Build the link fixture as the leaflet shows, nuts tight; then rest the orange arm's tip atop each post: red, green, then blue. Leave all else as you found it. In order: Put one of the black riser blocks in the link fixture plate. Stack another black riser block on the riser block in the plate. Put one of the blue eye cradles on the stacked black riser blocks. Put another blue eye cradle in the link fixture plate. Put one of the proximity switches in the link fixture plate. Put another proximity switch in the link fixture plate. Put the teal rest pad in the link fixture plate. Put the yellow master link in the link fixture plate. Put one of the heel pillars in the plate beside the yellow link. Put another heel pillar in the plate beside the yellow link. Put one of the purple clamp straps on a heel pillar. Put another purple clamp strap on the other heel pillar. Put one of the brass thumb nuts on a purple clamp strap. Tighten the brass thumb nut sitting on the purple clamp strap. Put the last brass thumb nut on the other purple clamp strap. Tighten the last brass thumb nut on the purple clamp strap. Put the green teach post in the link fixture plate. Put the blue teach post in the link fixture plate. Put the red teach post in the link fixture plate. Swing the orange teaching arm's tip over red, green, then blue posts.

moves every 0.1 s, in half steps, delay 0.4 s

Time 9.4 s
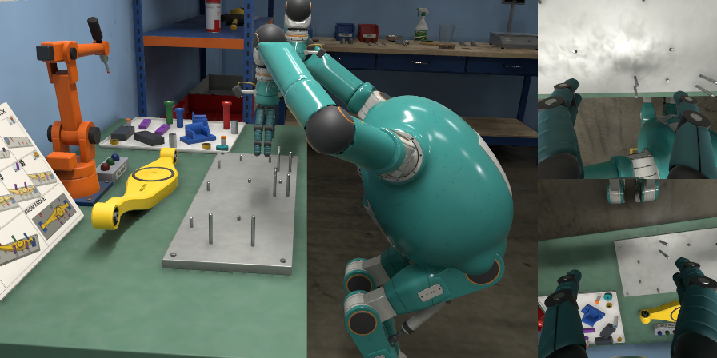C520 R522574642499600499486499401126t500425646i512574647m488574647e529552708 L502588563499600501513499599126t500575645i512426647m488426647e532566504

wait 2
R500502500 L500502500
Re500494503 Le506492497
Re500490506 Le507486496
Re502488507 Le508484494
Re502488507 Le508482494
Re500486508 Le510478493
Re502484510 L500502500e513474493
R500502500e502482510 Le513472493
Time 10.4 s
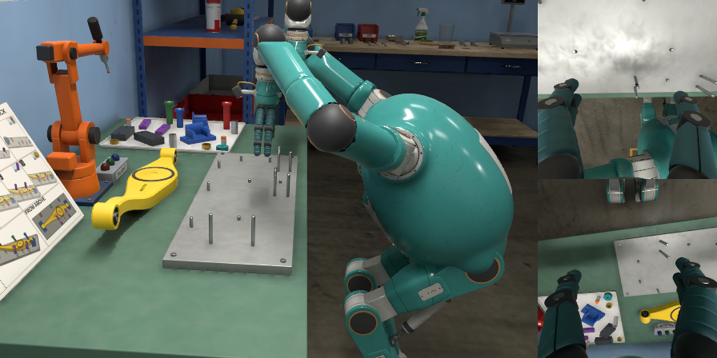C520 R522574642499600499486499401126t500425646i512574647m488574647e529551708 L502588563499600501513499599126t500575645i512426647m488426647e533564504

Re502480510 Le513472493
Re502478510 Le513470493
R500502500e502478510 Le511468494
Re502478510 Le511466494
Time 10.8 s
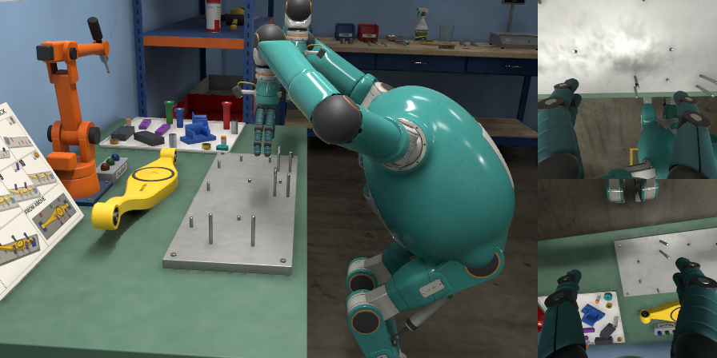C520 R522574642499600499486499401126t500425646i512574647m488574647e529548710 L502589563499600500513500599126t500575645i512426647m488426647e535559502

Re503478508 Le511466494
Re503480508 Le510470496
Re502480507 Le507472496
Re502478507 Le507468496
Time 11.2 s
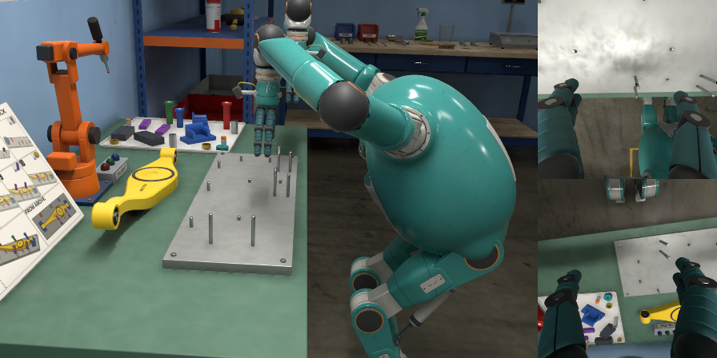C520 R522574642499600499486499401126t500425646i512574647m488574647e530543712 L501589563499600500513500599126t500575645i512426647m488426647e537553501

Re504474507 L501500501e508462497
Re504476507 Le508462497
R501500501e504476507 Le507464498
Re506474506 L500498500e507464498
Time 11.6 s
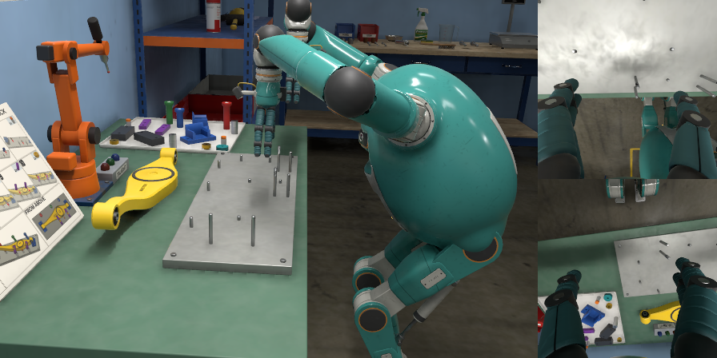C520 R522574642499600499486499401126t500425646i512574647m488574647e530538714 L501589563499600500513500599126t500575645i512426647m488426647e539546500

R500498500e506476506 Le506468500
Re504482504 Le504474499
Re503486503 L500498500e504480499
Re504488501 Le503486500
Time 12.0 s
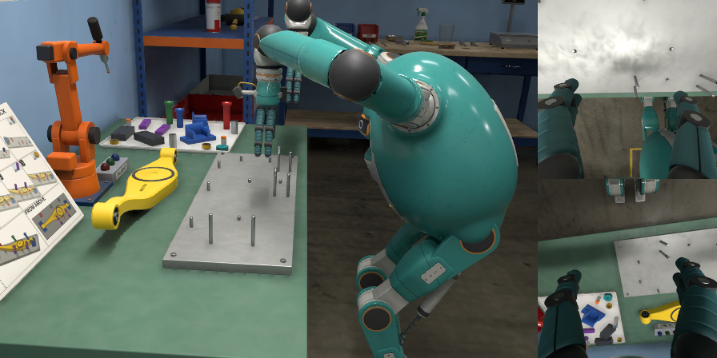C520 R522574642499600499486499401126t500425646i512574647m488574647e531533715 L501589563499600500513500599126t500575645i512426647m488426647e541538499

R500498500
Re501496501 Le501494499
hold
hold
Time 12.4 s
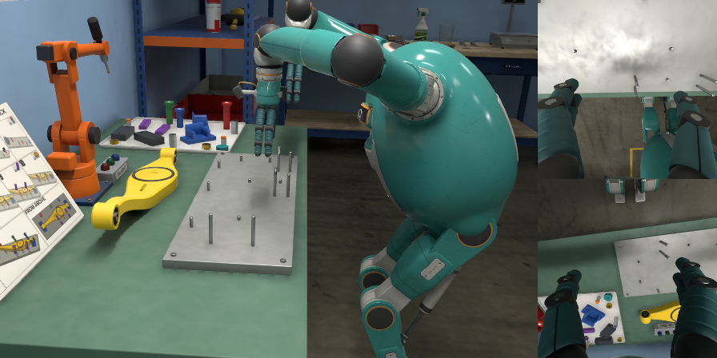C520 R522574642499600499486499401126t500425646i512574647m488574647e532528716 L501589563499600500513500599126t500575645i512426647m488426647e541531500

hold
hold
L508490480
L518484456
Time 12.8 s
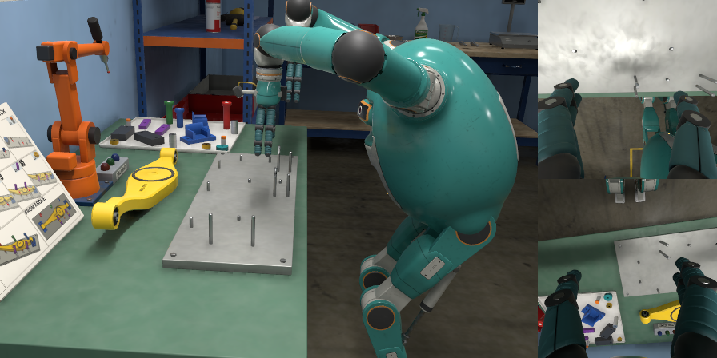C520 R522574642499600499486499401126t500425646i512574647m488574647e532527716 L501588563499600500513500599126t500575645i512426647m488426647e542530500

L530474423501500499500
L540466397
L546460383
L547460382
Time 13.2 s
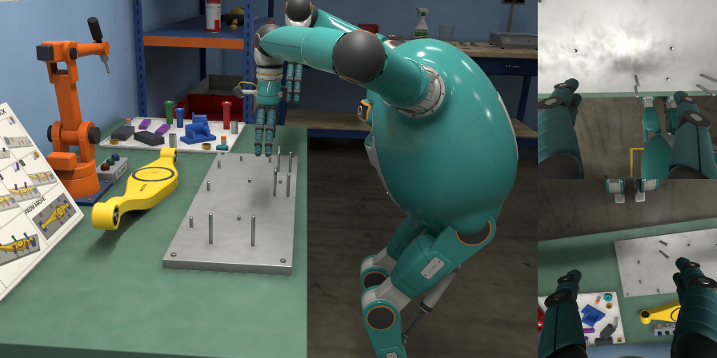C520 R522574642499600499486499401126t500425646i512574647m488574647e532527716 L502588561499600500513500599126t500575645i512426647m488426647e543530498

L546460383e601526478
L543462389e586528486
L534472416e559520493
L523480444e535510498
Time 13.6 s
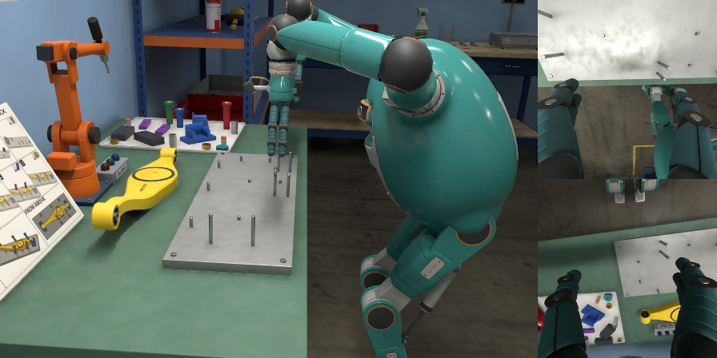C520 R522574642499600499486499401126t500425646i512574647m488574647e532527716 L510581540500600501513499599126t500575645i512426647m488426647e564532489

L509490473
hold
hold
hold
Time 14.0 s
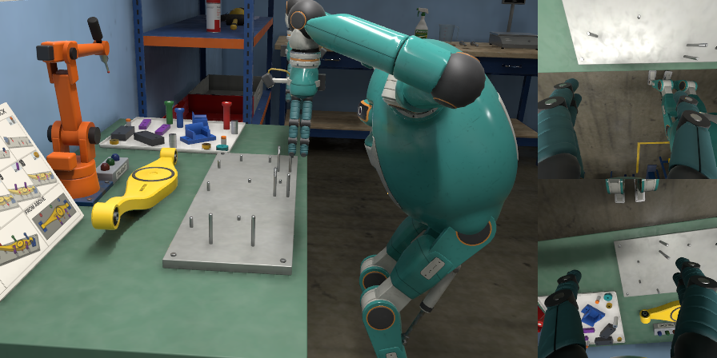C520 R522574642499600499486499401126t500425646i512574647m488574647e532527716 L520573517500600501513499599126t500575645i512426647m488426647e584538485

L500500500
B503500506
B508499517
B514498528
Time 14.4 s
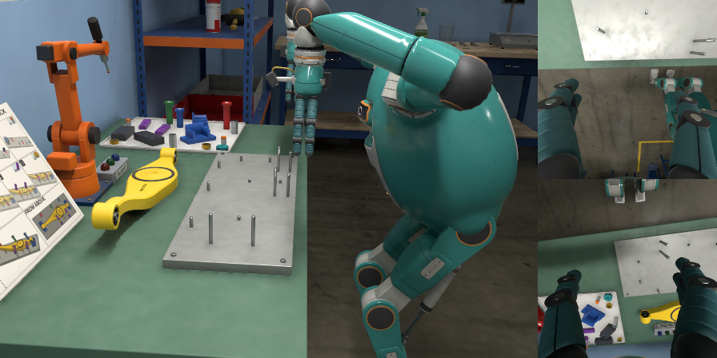C520 R522574642499600499486499401126t500425646i512574647m488574647e532528716 L521572514500600501513499599126t500575645i512426647m488426647e586538485

B519497539
B524496549
B528496559
B532496565
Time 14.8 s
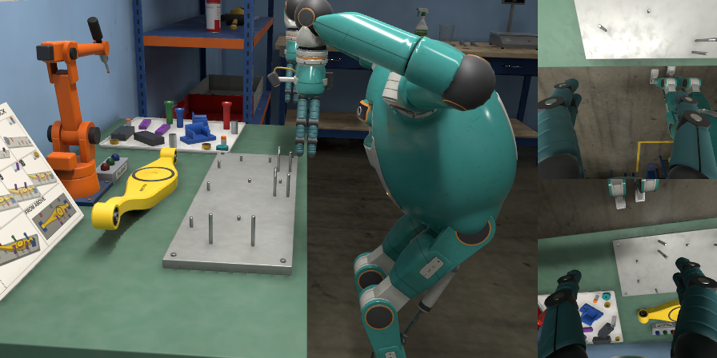C520 R520574640499600499488499401126t500425646i512574647m488574647e529527714 L522572512500600501511499599126t500575645i512426647m488426647e587538485

B534496570
B536496574
B537496576
B537496575
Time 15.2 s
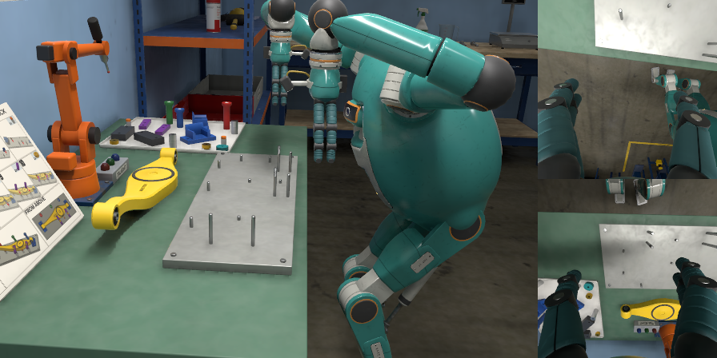C520 R508574630499600499503499400126t500425646i512574647m488574647e506527704 L529572503500600500496500600126t500575645i512426647m488426647e597538486

B536496574
R500500500 B534497571
B531497565
B528497558
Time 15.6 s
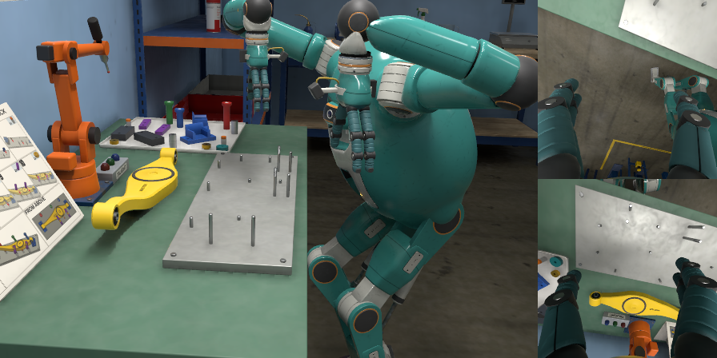C520 R493574609500600499525499403126t500425646i512574647m488574647e474527681 L541572490500600500474499597126t500575645i512426647m488426647e612538489

B524497549
B519497540
B514497529
B508498518
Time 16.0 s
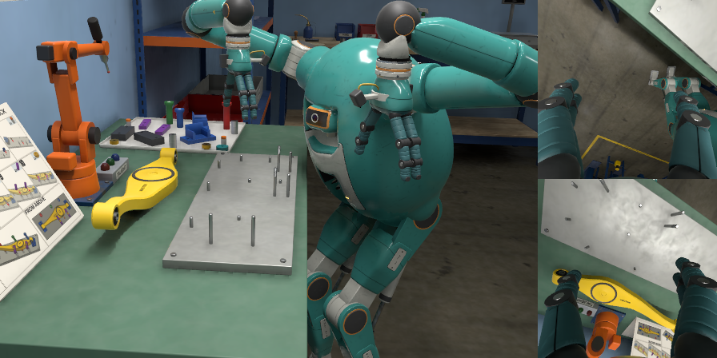C520 R483574586500600499546499411126t500425646i512574647m488574647e449527653 L556572481500600500454499589126t500575645i512426647m488426647e625538495

hold
hold
hold
hold
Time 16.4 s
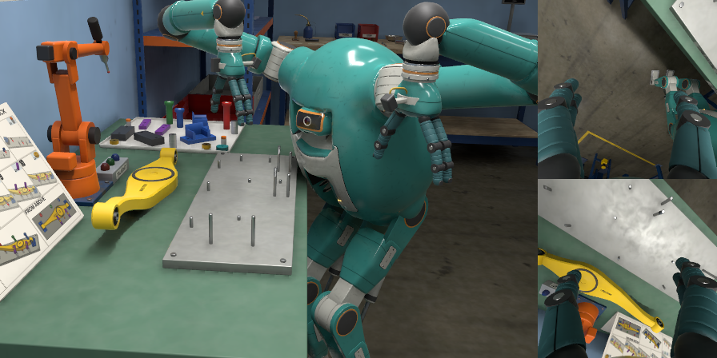C520 R479574573500600499556499417126t500425646i512574647m488574647e437527634 L565572477500600500443499582126t500575645i512426647m488426647e632538500

hold
R490502516500508500500t500505500i500495500m500495500
R478506534500516500500t500512500i500488500m500488500
R457510565500528500500
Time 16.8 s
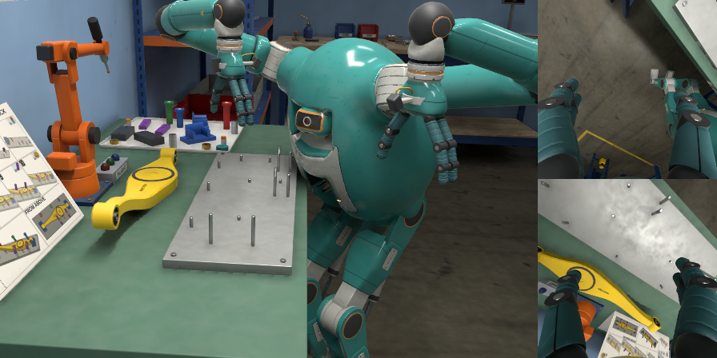C520 R479574572500600499557499418126t500425646i512574647m488574647e436527633 L566572477500600500442499581126t500575645i512426647m488426647e633538501

R441514590500542500500t500510499i500490499m500490499
R434516606500548500500t500507500i500489500m500489500
R430516610503552500500t500506500i500489500m500489500e509508647
R427518613503552500500t500506500i500488500m500488500e527506651
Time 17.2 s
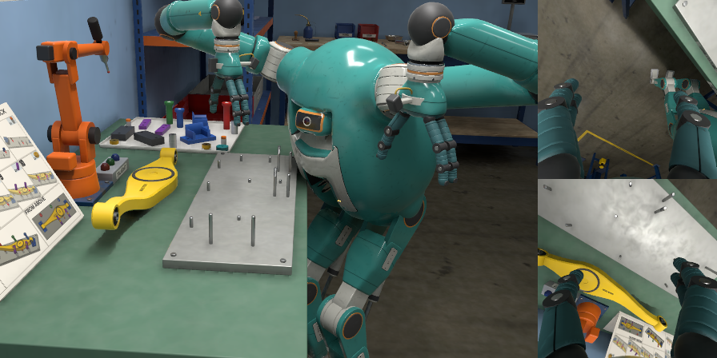C520 R477575575500600499552499415120t500431646i512568647m488568647e435528637 L566572477500600500442499581126t500575645i512426647m488426647e633538501

R427518613503552500500t500506500i500489500m500489500e543508646
R429518612503552500500t500507500i500490500m500490500e556506635
R427516613501552501500t500508500i500495500m500495500
R427516610501552501500t500509500i500497500m500497500
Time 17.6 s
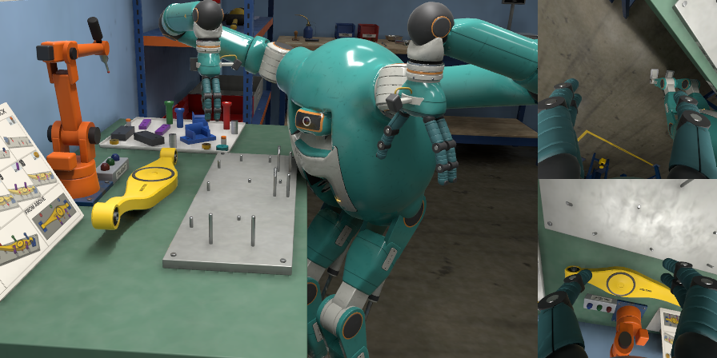C520 R462578597500600499520499402095t500442646i512554647m488554647e434530666 L566572477500600500442499581126t500575645i512426647m488426647e633538501

R429518612500552500500t500502500i500499500m500499500
R427516610501552501500t500504500i500493500m500493500
R427516613503552500500t500500499i500499500m500499500
R426518612501552501500t500504500
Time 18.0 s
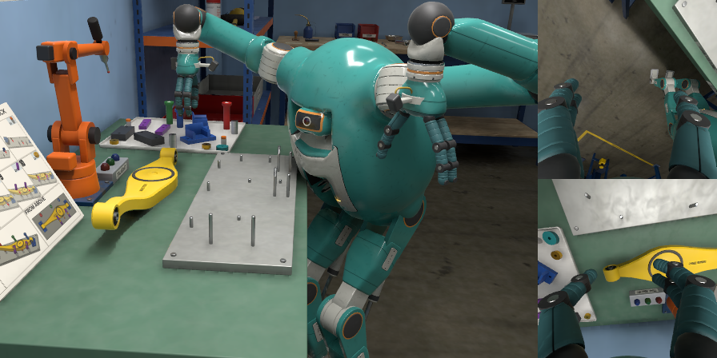C520 R446582622500600499480499402076t500450646i512543647m488543647e447532697 L566572477499600500442499581126t500575645i512426647m488426647e633538501

R429518609501552501500t500503500e547498532
R426518609501552501500e533502521
R421516605501552501500
R413518602501552501500
